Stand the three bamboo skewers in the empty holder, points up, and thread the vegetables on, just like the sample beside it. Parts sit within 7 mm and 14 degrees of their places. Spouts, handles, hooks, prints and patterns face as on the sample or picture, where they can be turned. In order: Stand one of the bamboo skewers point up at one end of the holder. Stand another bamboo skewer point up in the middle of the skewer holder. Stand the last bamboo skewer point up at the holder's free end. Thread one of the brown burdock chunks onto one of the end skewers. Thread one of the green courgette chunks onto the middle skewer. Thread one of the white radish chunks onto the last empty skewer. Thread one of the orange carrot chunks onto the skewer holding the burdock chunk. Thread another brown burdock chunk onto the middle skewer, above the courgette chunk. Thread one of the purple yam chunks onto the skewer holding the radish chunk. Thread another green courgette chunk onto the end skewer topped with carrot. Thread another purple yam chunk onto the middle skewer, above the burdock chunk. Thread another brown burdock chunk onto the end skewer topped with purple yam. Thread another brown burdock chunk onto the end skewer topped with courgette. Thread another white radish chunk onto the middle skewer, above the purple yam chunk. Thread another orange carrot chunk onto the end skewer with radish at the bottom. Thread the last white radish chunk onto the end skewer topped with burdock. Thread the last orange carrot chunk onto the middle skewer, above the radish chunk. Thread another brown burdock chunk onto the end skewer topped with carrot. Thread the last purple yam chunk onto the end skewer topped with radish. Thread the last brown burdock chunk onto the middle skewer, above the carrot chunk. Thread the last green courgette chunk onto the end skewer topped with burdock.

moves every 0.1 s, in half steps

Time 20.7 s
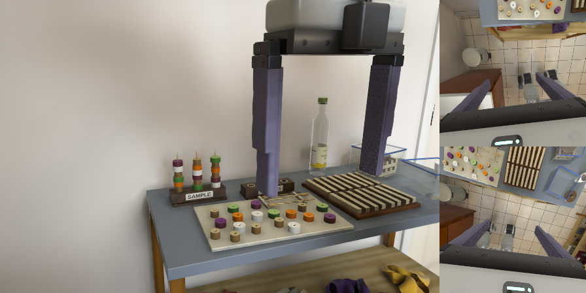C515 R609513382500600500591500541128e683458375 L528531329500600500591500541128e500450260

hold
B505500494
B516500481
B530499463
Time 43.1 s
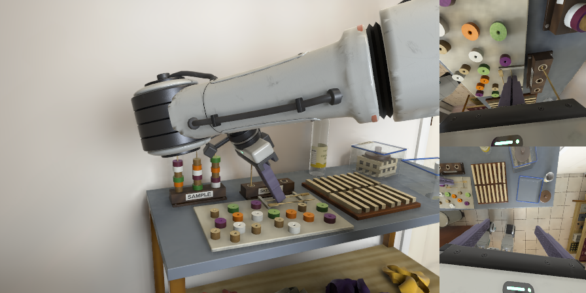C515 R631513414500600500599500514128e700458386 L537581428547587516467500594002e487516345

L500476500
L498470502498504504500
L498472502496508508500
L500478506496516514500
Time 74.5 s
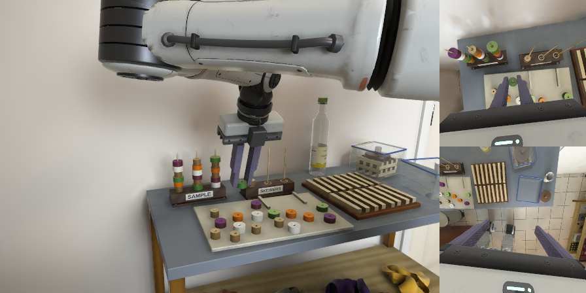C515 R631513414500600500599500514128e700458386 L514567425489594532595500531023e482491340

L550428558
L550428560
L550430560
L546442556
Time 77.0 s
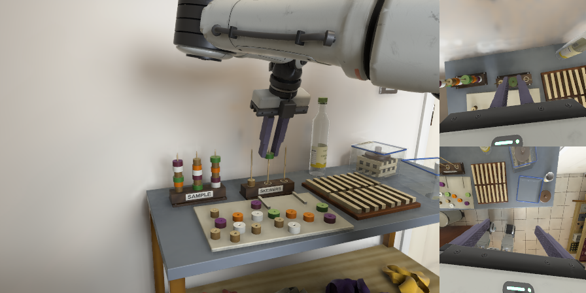C515 R631513413500600500599500514128e700458386 L532559447489594533595500531023e497488363

L498558498
L498572500e506524510
L498574498
L498564496
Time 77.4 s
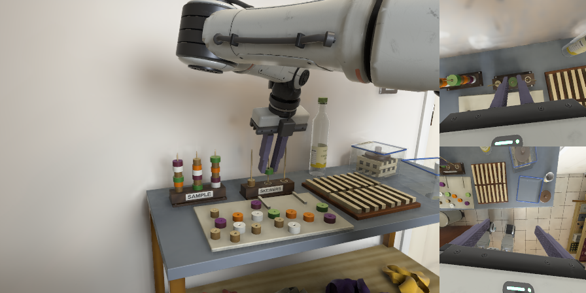C515 R631513413500600500599500514128e700457387 L532570447489594533595500532023e498492364

L498552496496500498500
L500540498
L500524498
hold
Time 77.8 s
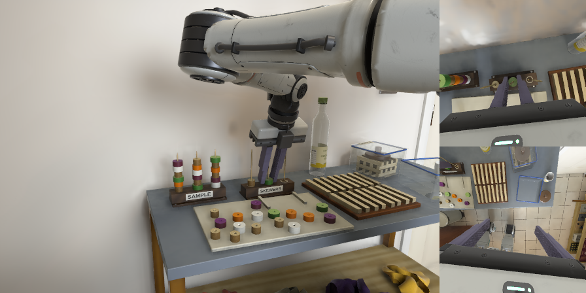C515 R631513413500600500599500514128e700457387 L531576447490594532595500532023e498495364

L500518496496500500500
hold
hold
L500508498
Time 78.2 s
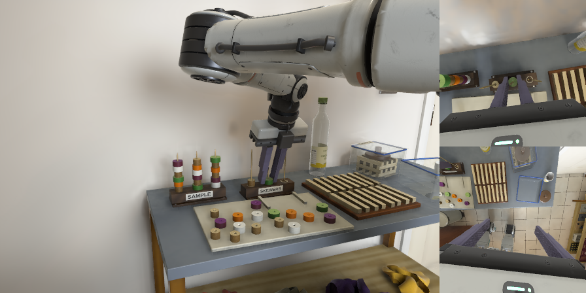C515 R631513413500600500599500514128e700457387 L532576447489594532595500531023e498495364

L498500500500500500512
hold
hold
L500498500
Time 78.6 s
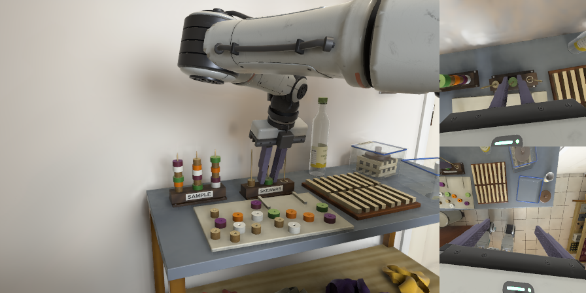C515 R631513413500600500599500514128e700457387 L531576447489594532595500531035e498495364

hold
hold
L500500498
L504500488
